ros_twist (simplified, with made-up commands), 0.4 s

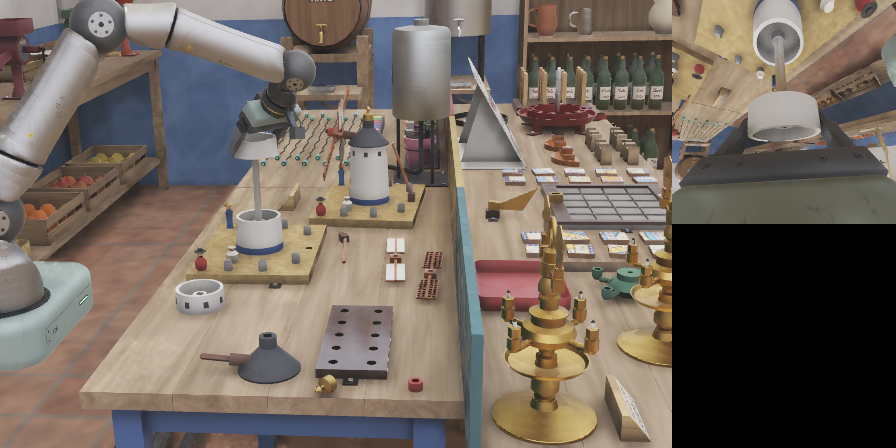R 441 359 246, -49 48 -73, -70 -71 0, 91. Base. Camera 795 -1416 647, -10 95 -31, 99 10 -3

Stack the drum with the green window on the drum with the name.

twist: {linear: {x: 0.000, y: 0.000, z: -0.024}, angular: {x: 0.00, y: 0.00, z: 0.00}}
gripper: {position: 0.081}
cmd_vel: {linear: {x: 0.000, y: 0.000}, angular: {z: 0.000}}
